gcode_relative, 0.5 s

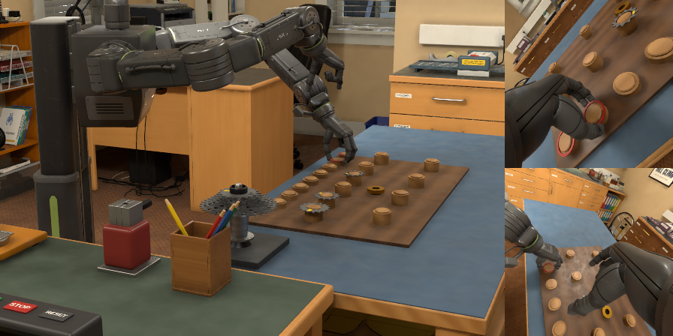R 573 -91 247, -11 27 -96, 92 39 0, 48, tips 12 -2 105, 12 80 105, 5 37 62, -8 34 55, -18 32 50. L 623 63 27, 0 0 -100, -86 51 0, 38, tips 12 -14 104, 20 -65 105, 5 -64 106, -8 -34 54, -18 -33 49. Base. Camera 451 -2017 557, -3 97 -26, 100 3 -1

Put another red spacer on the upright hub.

T2 G91 G1 X0.5 Y0.4 Z26.4 A0.0 B0.0 C0.0 S36.4
